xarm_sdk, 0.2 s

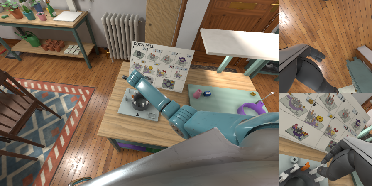R 520 -237 901, 1 -2 -100, 45 -89 2, 1, tips 16 35 124, 16 57 125, 6 45 63. L -258 381 718, -95 20 -25, -27 -9 96, 96, tips 15 12 123, 21 -106 124, 4 -106 125. Base. Head -21 54. Camera 96 -26 1505, 55 -21 -81, -36 -93 0
right.set_servo_cartesian([520.3, -236.6, 901.1, 178.7, -0.2, 26.8])
right.set_gripper_position(9)
right.move_thumb(15.7, 34.8, 123.8)
right.move_index(16.0, 57.0, 124.8)
right.move_middle(6.5, 44.7, 63.1)
left.set_servo_cartesian([-258.2, 381.2, 718.0, 104.4, 8.1, -100.1])
left.set_gripper_position(850)
left.move_thumb(15.2, 12.0, 123.1)
left.move_index(21.2, -105.7, 124.2)
left.move_middle(4.1, -106.2, 125.3)
base.move(0.0, 0.0, 0.0)
head.move(-20.9, 54.0)

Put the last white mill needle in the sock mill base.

right.set_servo_cartesian([520.6, -236.7, 899.9, 178.7, -0.2, 26.5])
right.set_gripper_position(0)
right.move_thumb(17.0, 46.6, 120.0)
right.move_index(18.1, 45.4, 120.9)
right.move_middle(6.4, 44.8, 63.1)
left.set_servo_cartesian([-258.3, 381.2, 718.0, 104.4, 8.1, -100.1])
